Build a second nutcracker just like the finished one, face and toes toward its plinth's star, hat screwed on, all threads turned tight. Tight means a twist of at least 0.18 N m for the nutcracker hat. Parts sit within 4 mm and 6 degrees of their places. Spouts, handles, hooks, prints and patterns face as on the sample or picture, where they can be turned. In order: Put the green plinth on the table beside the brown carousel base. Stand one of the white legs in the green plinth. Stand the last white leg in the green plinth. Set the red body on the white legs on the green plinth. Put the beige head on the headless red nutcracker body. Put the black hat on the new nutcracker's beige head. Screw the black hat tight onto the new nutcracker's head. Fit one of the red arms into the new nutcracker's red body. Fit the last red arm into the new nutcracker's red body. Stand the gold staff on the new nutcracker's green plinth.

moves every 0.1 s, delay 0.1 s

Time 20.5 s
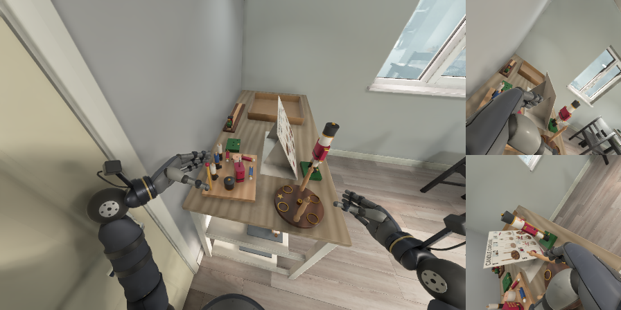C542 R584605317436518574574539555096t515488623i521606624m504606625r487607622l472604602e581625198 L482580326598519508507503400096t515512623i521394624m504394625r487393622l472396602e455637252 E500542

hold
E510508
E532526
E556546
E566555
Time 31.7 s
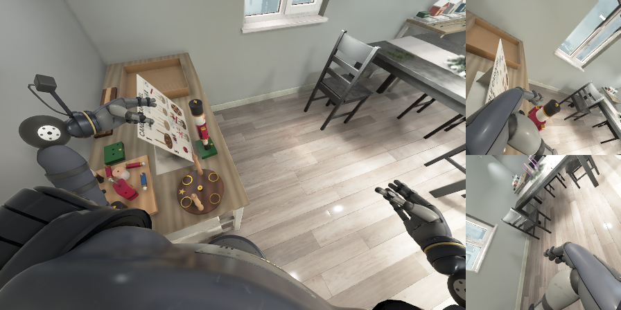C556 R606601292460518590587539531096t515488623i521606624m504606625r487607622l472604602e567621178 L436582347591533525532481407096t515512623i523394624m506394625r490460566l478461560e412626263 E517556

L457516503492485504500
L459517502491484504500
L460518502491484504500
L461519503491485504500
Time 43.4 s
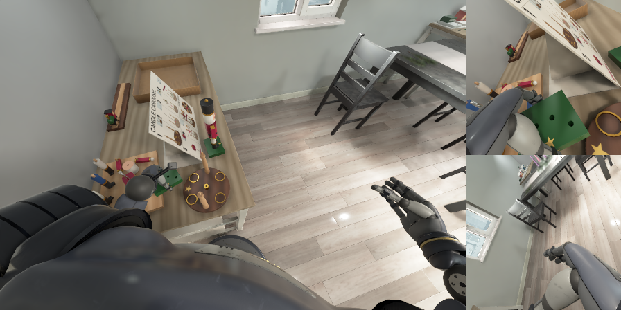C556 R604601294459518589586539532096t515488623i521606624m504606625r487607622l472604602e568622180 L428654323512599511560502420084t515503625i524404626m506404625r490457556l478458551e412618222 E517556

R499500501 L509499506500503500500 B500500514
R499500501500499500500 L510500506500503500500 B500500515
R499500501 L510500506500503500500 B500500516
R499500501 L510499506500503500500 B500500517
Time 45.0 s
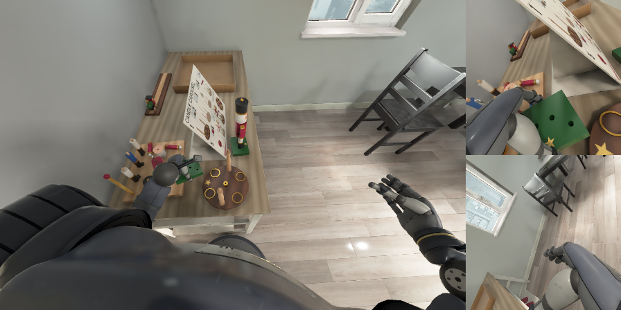C556 R603601296457518588586539534096t515488623i521606624m504606625r487607622l472604602e569623182 L450654335514599509543502410084t515503625i524404626m506404625r490457556l478458551e416627239 E517556

R500500500 L517499506500505500500 B500500524
R499500501500499500500 L517499506500505500500 B500500524
L519500507500505499500 B500500524
L520499507500505499500 B500500524
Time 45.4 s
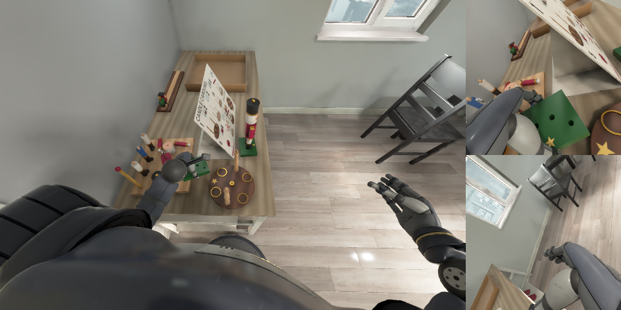C556 R603601296456518588586539534096t515488623i521606624m504606625r487607622l472604602e570623182 L458654338514599507536502407084t516503624i524404626m506404625r490457556l478458551e418628245 E517556

L520499505500505500500 B500500524
L520499505501504500500 B500500524
L520499505500504500500t500483501 B500500525
L520500504500505500500 B499500525
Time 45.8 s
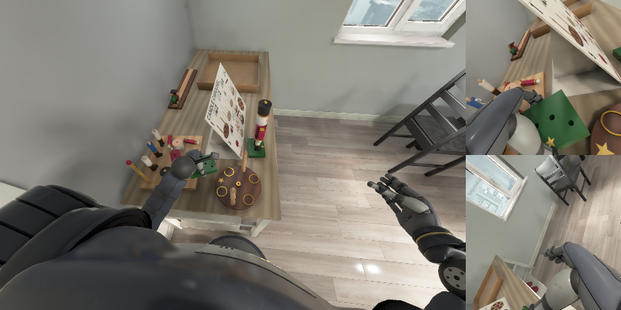C556 R603601296456518588586539535096t515488623i521606624m504606625r487607622l472604602e570623182 L466654341515599507530502405084t516503624i524404626m506404625r490457556l478458551e422630250 E517556

R500500501 L520500505500505500500 B499500525
R499500500 L520499504500505500500 B500500526
R499500500 L520499503500505500500 B500500526
L521500504500505499500t499482501i500509501m499509499e506502511 B500500525
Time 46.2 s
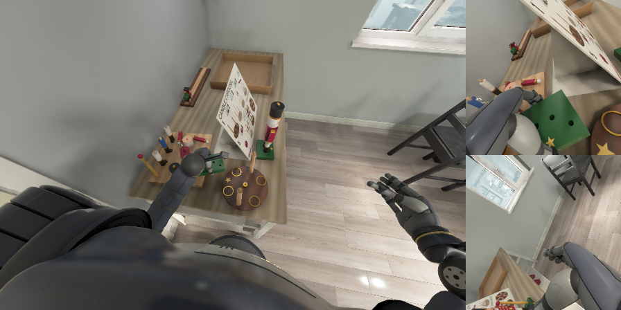C556 R602601296456518588586539535096t515488623i521606624m504606625r487607622l472604602e570623182 L475654343515599505522502403084t516503624i524404626m506404625r490457556l478458551e427632255 E517556

L522499503500505499500 B500500525
L521499502500505500500 B500500525
L521500502500505500500 B500500525
L521499502500505500500 B500500525
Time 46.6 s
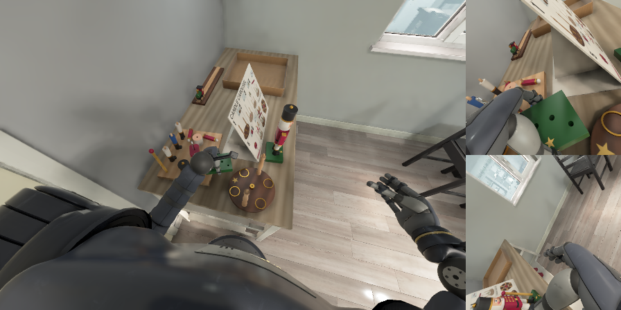C556 R602601296456518588586539535096t515488623i521606624m504606625r487607622l472604602e570623182 L485654344516599504515501401084t515503624i524404626m506404625r490457556l478458551e430633259 E517556

L521499501500505500500 B500500525
L521499501500505500500 B499500525
R501500499 L521499500500505500500 B499500524
L521499500501505499500 B500500524
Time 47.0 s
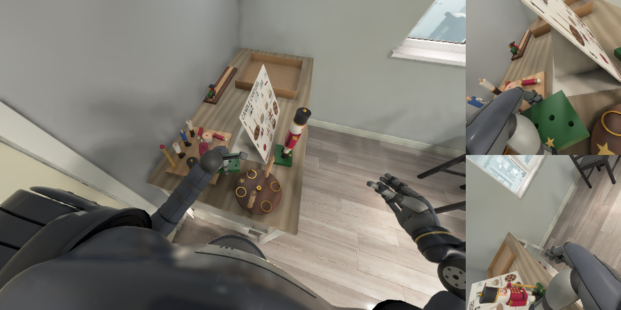C556 R602601296456518588586539535096t515488623i521606624m504606625r487607622l472604602e570623182 L494654344516599503508501400084t515503624i524404626m506404625r490457556l478458551e435633262 E517556

L520500500501505499500 B500500524
L520500500500505500500 B500500524
L520499499500505500500 B500500523
L520499498500505500500 B500500523
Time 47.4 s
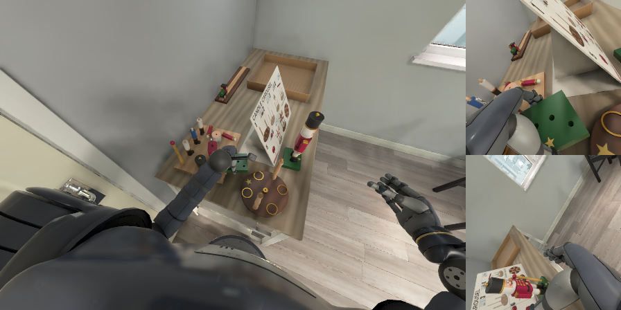C556 R603602296456518588586539534096t515488623i521606624m504606625r487607622l472604602e570623182 L503654344517599502500502400084t515503624i524404626m506404625r490457556l478458551e440634265 E517556

R500500499 L520499498500505500500e508500509 B500500523
L519499497500505500500 B500500522
R500499499500501500500 L518499498500504500500 B500500521
R501499498 L519500497500504499500 B500500521
